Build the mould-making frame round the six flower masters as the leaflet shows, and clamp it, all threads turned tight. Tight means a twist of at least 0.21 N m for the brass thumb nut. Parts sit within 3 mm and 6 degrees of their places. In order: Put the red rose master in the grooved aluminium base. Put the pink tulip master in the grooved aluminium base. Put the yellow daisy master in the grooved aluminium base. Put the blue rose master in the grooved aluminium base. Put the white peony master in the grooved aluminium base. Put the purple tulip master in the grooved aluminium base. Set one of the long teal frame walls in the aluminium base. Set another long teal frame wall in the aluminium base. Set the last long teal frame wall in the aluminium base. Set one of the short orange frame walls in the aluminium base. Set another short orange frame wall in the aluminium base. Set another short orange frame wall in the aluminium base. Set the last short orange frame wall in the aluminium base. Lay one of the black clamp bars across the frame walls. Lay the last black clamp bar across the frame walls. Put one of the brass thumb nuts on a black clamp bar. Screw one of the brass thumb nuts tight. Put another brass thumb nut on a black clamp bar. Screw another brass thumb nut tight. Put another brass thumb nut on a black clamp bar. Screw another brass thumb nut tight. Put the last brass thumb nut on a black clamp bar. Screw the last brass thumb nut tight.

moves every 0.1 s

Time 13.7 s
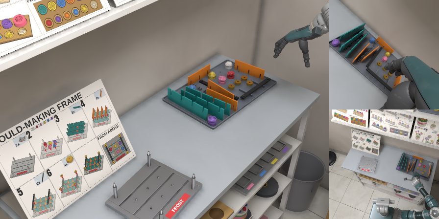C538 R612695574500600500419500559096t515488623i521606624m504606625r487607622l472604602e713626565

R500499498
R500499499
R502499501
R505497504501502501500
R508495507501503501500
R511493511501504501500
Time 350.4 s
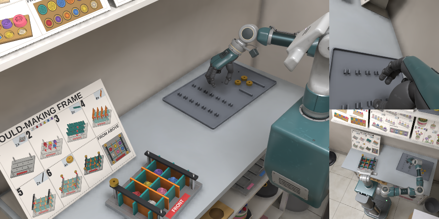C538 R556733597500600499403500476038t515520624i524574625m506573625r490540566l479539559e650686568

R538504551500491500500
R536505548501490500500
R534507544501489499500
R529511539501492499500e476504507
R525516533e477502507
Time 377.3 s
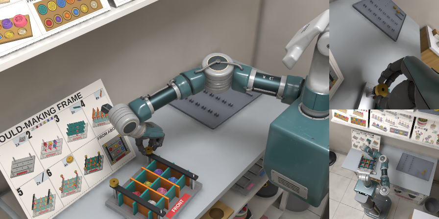C538 R485736502499600500570500571022t513528624i523565625m505566624r490543556l478542551e539674518

R502500499499500500500t501499500i500502500m500502500
Rt501499500i500502500m500502500
R501500499t501498500i500504500m500504500
R501499499500500500500t501498500i500503500m500502500
R501499499500499500500t500498500i500501500m500500499
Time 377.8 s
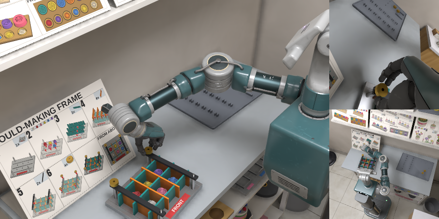C538 R485736502499600500570501571028t514526624i523569625m505569624r490543556l478542551e539674518

R501499499500488500500t500493500i500504500m500503500r500500503l501498503e501503505
R502499499500473500500t501494500i500504501m501504501r500499504l501497504e505503514
R502499500500457500500m501504501r500498507l500499503e510500524
R502499500500445500500r500499504l500499502e515502533
R502499500500439500500i500501500r500500504l500500502e519506538
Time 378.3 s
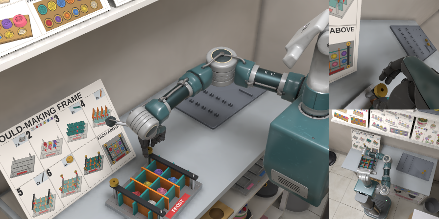C538 R485736502500600499511501599038t515520624i523573626m506573625r490541562l478540555e543674527

R502501499500438500500r500500502e525507542
R501500500500438500500r500500502l500500502
R501499500500438500500r500500502e534502543
R502499500500437500500l501500502
R502500499500437500500r500499501
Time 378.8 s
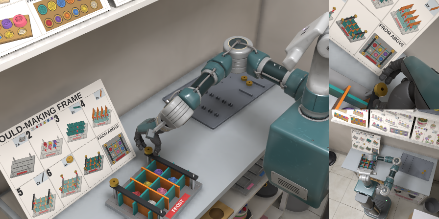C538 R486736502501600500415501553039t515520624i523574625m506573625r490541566l479540558e559676549

R501499500500441500500e537498532
R500501500499447500500l500500501
R499500500499451500500
R499501500499456500500
R499500500499460500500
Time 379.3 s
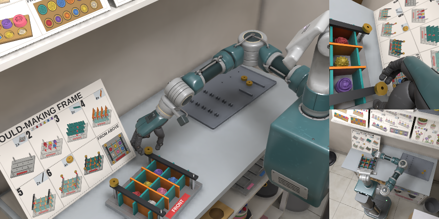C538 R486736502500600501406501467039t515520624i523574625m506573625r490540566l478540559e573676560

R499500499499461500500
R499499499499460500500
R499500499499460500500
R500500499500459500500
R500500499501453500500
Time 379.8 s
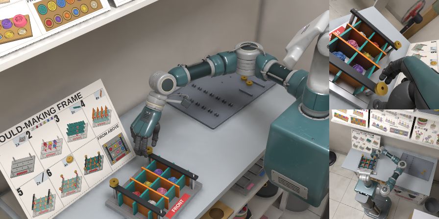C538 R486736503500600500450500413039t515520624i523574625m506573625r490540566l478540559e570686558

R500500498501446499500
R499500498500441499500
R499500498500439499500t500501500i500498500m500499500e455498452
R500500498500445500500t500503500e459486453
R500499498501455500500t501511498i500495499m500495499r500500498l500500499
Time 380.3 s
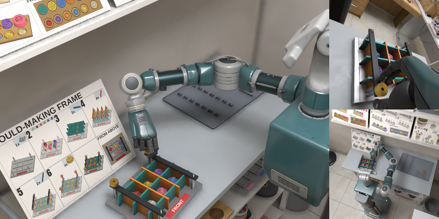C538 R485736502500600499545499411036t515522624i523572625m506572625r490540566l478540559e551688540

R501499499501472500500t501500500i500499500m500500501r500501500l500499500
Rt501507499i500495499m500496499r500500499l501500499e490495486
R501500501t500496501i500501500m500501500r500500501l501500501
Rm500501500
R501499499501500500500t499498501i500501501m500500501l500500501
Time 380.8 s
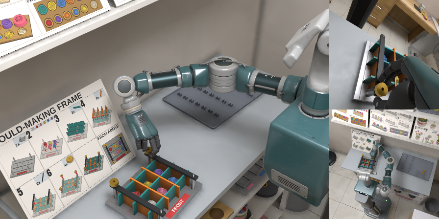C538 R485736502500600499559500419033t515523624i523571625m506571625r490540566l479539560e546685533

R501499499t500506501i500493501m500493501
Rt500508500i500492500m500492500
Rt500509498i500496499m500496499r500500499l500500499
Rt502520493i499491497m499491496r500500497l500500497
Rt504533486i498484494m499485493
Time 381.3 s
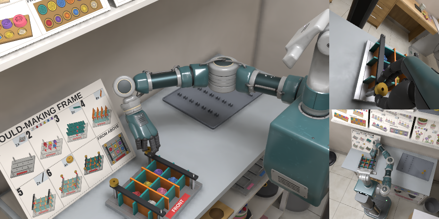C538 R485736502500600500559500419020t515530624i524565625m506566625r490540564l479539558e546685533

R501500499500501500500t504535484i498482493m499482492r500500497l501500497
R501500499501512500500t504535484i497481493m500481492r500500497
R501500499501527500500r500500497l501501498
R502501500501544501500r500500497l500501498e529503540
R501501500500555501500r500500497l500500498
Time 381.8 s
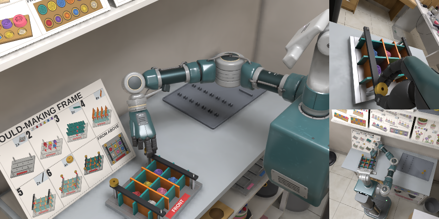C538 R485736502500600502518502402019t515531624i524564625m507565625r490540560l479540554e553686542

R501501500499560501500m498482492l500500498
R501501500499561501500e541489538
R501500500500555501500r500501498l500501498e532474528
R501501500500546501500e522469517
R500501500500540500500
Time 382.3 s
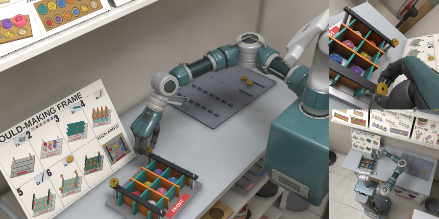C538 R486736502501600500431501427018t515531624i524564625m506565625r491541557l478541551e570678559

R500500500500537500500r499502499l500501499e508464502
R500500500500536501500
R501501500500535501500e499482496
R500501499500534500500e497506499
R500501499500540499500e492530499
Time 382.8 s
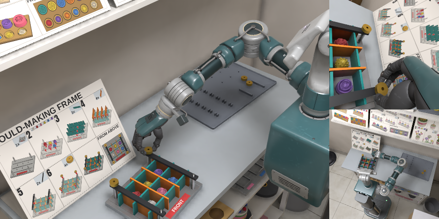C538 R486736502501600499402500481018t516531624i524565625m506564625r490542556l478542551e572667558

R500500499500548499500e485530493
R500500499500556500500
R500500499501560500500
R499500499501563500500e461503465
R499500500501563500500
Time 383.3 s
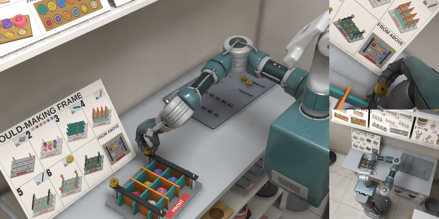C538 R486736502499600498432501574018t516531624i524564625m506564625r490542556l478542551e559675549

R499500500501563500500e464510458
R500500500500564499500
R500500500500564499500e472509458
R500500500500563499500i498483494m500484493r500501500
R500499500501558500500
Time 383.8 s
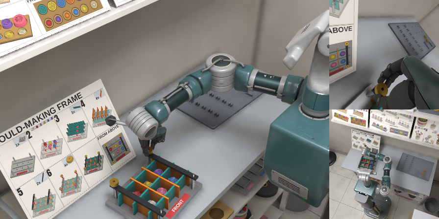C538 R485736502499600499536501593018t516531624i524564625m506564625r490543556l478542551e543680528

R501499500500549500500
R501499501500535500500t502520493i498491497m500491496e493482479
R501499501499518500500t501502500i499499500m500499500
Rt501499500i499501500m499500500
Rt501499500i500502500m499501500
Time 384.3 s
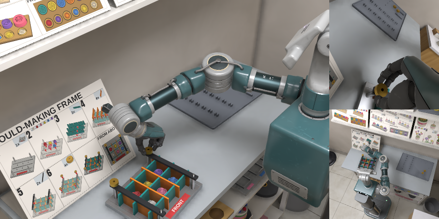C538 R485736502499600500570501571023t515527624i524565625m506565626r490543556l478542551e540674519

Rt501499499i500502499m500502499
Rt501499500i500503500m500503500
Rt501496500i500504500m500504500r500498503l500499501
Rm500502500r500499504l501498505
R501500499500494500500t500494500i500505500m501505500r500499504l500499504
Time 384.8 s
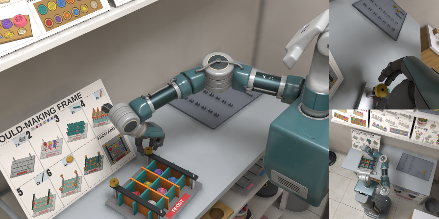C538 R485736502499600499570501571031t516523624i524569625m506569625r490542559l478540554e540674519

R501499499500480500500l501498504e504502510
R502499499500463500500i499503500r500498504l501499504e508503520
R502499500500449500500l501499504e513501529
R502500500500441500500r500499503e518502536
R502499499500438500500r500500502e523508541
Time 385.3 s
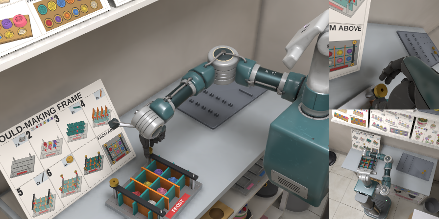C538 R485736502499600498498502600039t515520624i523573625m507573625r490540564l479539559e545674530

R502500499500438500500r500500502e528509543
R501501500500438500500e532508543
R501499500500437500500
R501499500500437500500
R502501500500440500500
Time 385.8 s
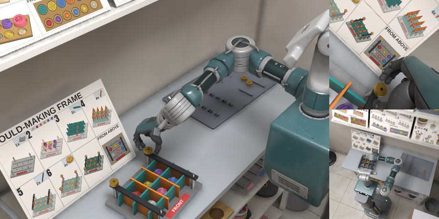C538 R486736502501600499409501542039t515519624i523573625m507573625r490540566l479539559e562677551

R501501500499444500500
R500501499499448500500
R499500500499454500500
R499500499499459500500
R499500499499461500500e504505503
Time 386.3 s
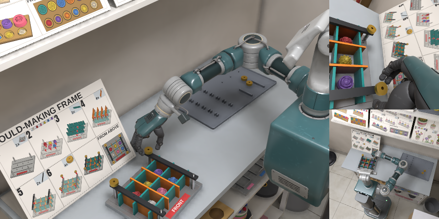C538 R486736502501600500408501460039t515519624i523573625m507573625r490540566l479539559e573679560

R499500500499461500500
R499500500499460500500e493515495
R500501499499459500500
R499500498500455500500
R499500498501449500500e469513475
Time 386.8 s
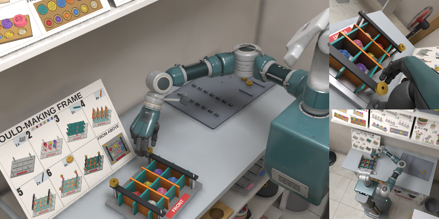C538 R486736503501600500460500408039t515519624i523573625m507573625r490540566l479539559e569686557

R499499498501443500500
R499499498500439500500
R500499498500442499500t500501500i500501500
R501499498501451499500t500507499i500498500m500496499r500501499e465492455
R501499499501465500500t500501500i500500501m500498500r500501500
